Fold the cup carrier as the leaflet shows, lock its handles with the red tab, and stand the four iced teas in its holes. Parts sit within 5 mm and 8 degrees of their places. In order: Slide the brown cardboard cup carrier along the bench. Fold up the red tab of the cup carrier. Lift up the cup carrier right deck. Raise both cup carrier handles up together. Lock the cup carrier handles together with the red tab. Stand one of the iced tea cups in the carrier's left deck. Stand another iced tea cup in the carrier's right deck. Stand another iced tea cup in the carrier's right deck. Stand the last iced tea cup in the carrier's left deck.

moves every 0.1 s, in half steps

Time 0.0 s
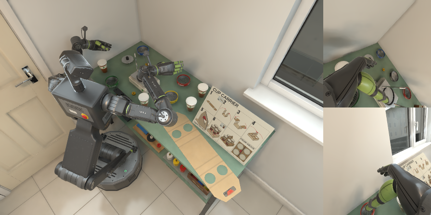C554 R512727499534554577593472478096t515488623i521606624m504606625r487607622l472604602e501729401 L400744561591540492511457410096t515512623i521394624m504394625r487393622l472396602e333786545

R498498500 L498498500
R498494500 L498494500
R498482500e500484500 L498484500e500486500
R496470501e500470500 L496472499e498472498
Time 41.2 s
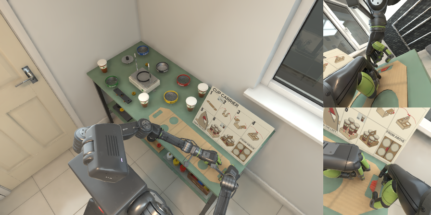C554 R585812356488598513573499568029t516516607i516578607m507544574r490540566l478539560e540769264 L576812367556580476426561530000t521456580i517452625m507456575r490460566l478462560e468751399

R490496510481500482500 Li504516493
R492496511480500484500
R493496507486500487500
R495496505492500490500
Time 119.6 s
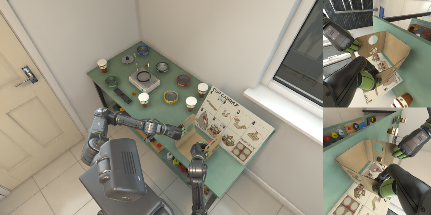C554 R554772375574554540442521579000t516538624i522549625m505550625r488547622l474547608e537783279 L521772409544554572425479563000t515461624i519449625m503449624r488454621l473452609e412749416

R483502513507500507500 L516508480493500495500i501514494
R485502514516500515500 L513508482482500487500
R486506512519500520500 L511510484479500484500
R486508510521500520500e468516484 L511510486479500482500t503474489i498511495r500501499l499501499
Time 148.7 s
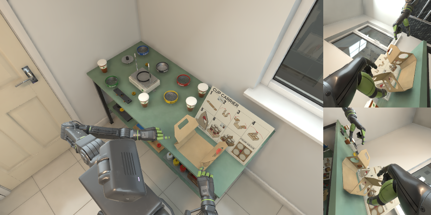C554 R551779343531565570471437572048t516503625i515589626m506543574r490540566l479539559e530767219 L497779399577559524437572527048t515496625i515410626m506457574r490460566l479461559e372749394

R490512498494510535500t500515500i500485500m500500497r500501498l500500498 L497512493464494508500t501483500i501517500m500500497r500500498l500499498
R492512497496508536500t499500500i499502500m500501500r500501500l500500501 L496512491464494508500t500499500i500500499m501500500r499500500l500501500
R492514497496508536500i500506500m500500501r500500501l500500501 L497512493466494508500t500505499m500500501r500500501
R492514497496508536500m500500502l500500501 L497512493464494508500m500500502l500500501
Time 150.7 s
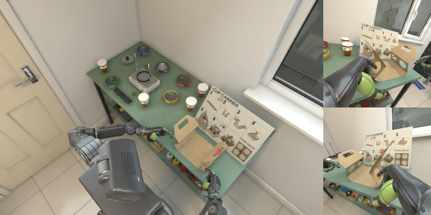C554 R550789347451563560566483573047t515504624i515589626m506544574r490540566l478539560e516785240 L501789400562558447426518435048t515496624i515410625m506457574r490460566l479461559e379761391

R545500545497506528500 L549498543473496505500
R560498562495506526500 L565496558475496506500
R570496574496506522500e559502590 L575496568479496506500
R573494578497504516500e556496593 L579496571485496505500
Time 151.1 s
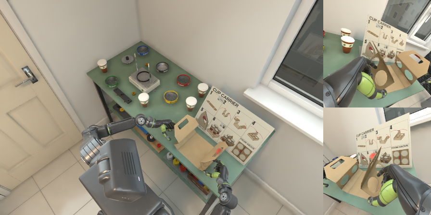C554 R563788362442555560571498570047t515504624i515589626m506544574r490540566l478539560e527787255 L515788412561549438428503431048t515496624i515410625m506457574r490460566l479461559e395767396

R568494575498504510500 L577494569491496503500
R563492568499502504500 L570492563496498501500
R550492552 L553492546
R533494532 L535494531
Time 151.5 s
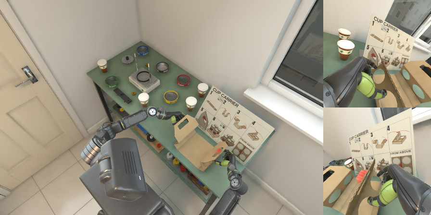C554 R576787375440553560571501570047t515504624i515589626m506544574r490540566l478539560e539783272 L530787424561547436428499431048t515496624i515410625m506457574r490460566l479461559e414769402

R516496515 L518496515
hold
hold
R498498498
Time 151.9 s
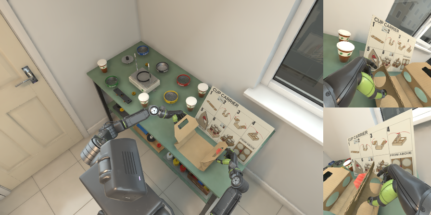C554 R577787377441553561572500570047t515504624i515589626m506544574r490540566l478539560e540782274 L531786426561547436428500431048t515496624i515410625m506457574r490460566l479461559e417769402

hold
R498500500 L500500498
R496500501 L503500492
R491500504500502500500 L508498489
R487498506 L510498488
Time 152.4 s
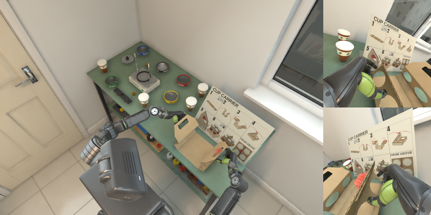C554 R576787377441553561572500569047t515504624i515589626m506544574r490540566l478539560e539782275 L532787425561547437428500430048t515496624i515410625m506457574r490460566l479461559e418769402

R486500508 L511498486
R486500510 L511500484502502500500
R486502510 L511500484
R484504511 L513502482
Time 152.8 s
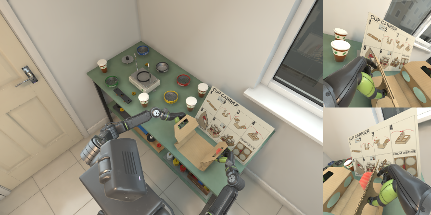C554 R574788380441553561572500569047t515504624i515589626m506544574r490540566l478539560e538783276 L534787422561548436428500431048t515496624i515410625m506457574r490460566l479461559e419770402

R483506513 L515504482
R483506515 L515504482
R483506515 L513504482502500502500
R483504515 L513504482505500505500
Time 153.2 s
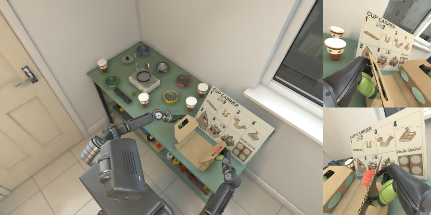C554 R570789383441553561572500569047t515504624i515589626m506544574r490540566l478539560e536784278 L538789418560549437427500431048t515496624i515410625m506457574r490460566l479461559e421771401

R485504514 L513502482505500505500
R485504514 L513502482505500505500
R483502513498502498500e502498500 L513504482505500505500
R483502513e509496497 L513502482508500503500
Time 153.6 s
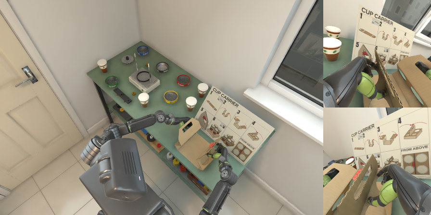C554 R567791387442554561573500569047t515504624i515589626m506544574r490540566l478539560e535784279 L541790415558553439428500431048t515496624i515410625m506457574r490460566l479461559e423771401

R486502512501500496500e504498499 L513502482508500501500
R486504512503502492500 L511502484510498500500
R486504510504502489500 L511502486511496496500
R484504509506504487500e491506496 L509504483511496494500
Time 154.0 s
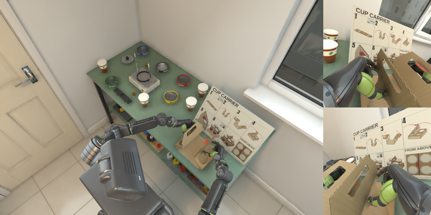C554 R564792390446556562573495568047t515504624i515589626m506544574r490540566l478539560e534785279 L544791412559557444429505430048t515496624i515410625m506457574r490460566l479461559e425772400

R484502509506504489500e496504491 L507504483511498494500e499506492
R487502506506502491500e499502492 L507502485511498494500
R491502504504502491500e499500494 L506500491509498496500
hold
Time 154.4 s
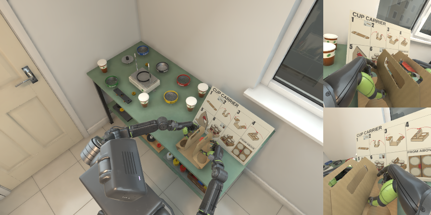C554 R562793392451558565574488566047t515504624i515589626m506544574r490540566l478539560e533785277 L546792410562559449430513430048t515496624i515410625m506457574r490460566l479461559e424774398

Lt499499501
L498498498
hold
hold
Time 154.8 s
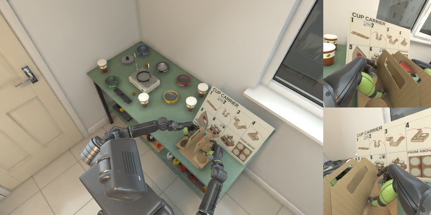C554 R561793392452558566574487566047t515504624i515589626m506544574r490540566l478539560e533785277 L546792410563559449430513430047t515495625i515410625m506457574r490460566l479461559e424774397

R494498501503500494500 L501500494507500497500
R489498504506498487500 L504500489514500492500t500500499
R487500506509498481500 L505500485520500489500
R487500506512498478500 L507498483522500490500
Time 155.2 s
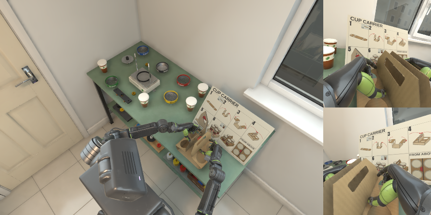C554 R560794393455559567572480566047t515504624i515589626m506544574r490540566l478539560e532786276 L547793409565560454431521431047t515495625i515410625m506457574r490460566l479461559e424775395

R484500507512500478500 L507498483522500490500
R485500505510500479500 L505500485520500489500t501501500
R485500503510500479500 L503500484520500489500
R485502505510502479500 L505502483518498489500t501501500
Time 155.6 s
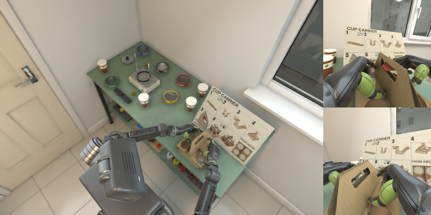C554 R558794394466560572567461564047t514504624i515589626m506544574r490540566l478539560e530787274 L548793406570562465433539436047t515495624i515410625m506457574r490460566l479461559e423778392

R487502506507504481500t501500501 L505500485518498489500
R487502506507504483500 L505500483518498491500
R487502504506504487500 L505502485513498494500i501501501
R487504504506502491500 L507504485509498496500t501501501
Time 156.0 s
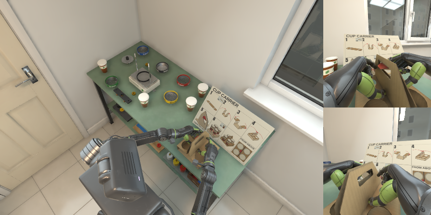C554 R556794395476561576562450560048t513503625i515589626m506544574r490540566l478539560e527788274 L548793404574562474437550441047t514495624i514410625m506457574r490460566l479461559e423781387

R489504504503502492500t503502500 L506502487507498495500
R491504504503504494500t505502500 L504504487507498497500t502502501
R491502504501504496500 L504506489
R493502505t506502501 L506506491502498500500t502499500i501502500
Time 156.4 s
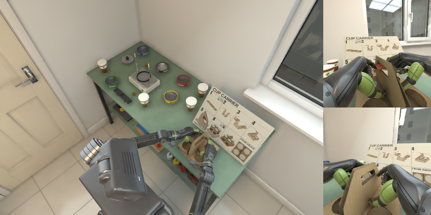C554 R555795395480561576560446559048t512503624i515589626m506544574r490540566l478539560e524789274 L549793403575562478439554442047t513495625i514411626m506457574r490460566l479461559e424783384

R493504505500504498500t507502501 L506506491502498500500t502493500i501507500m500500498r500500498l500500498
R493504505 L504506491502498500500t502487500i501513500m500500497r500500497
R493504505500502500500t508502500 L503506492502498500500t503487500i501513500m500500497l500500497
Rt505501500i500497500 L503504492t503494500i501505500m500500497r500500497
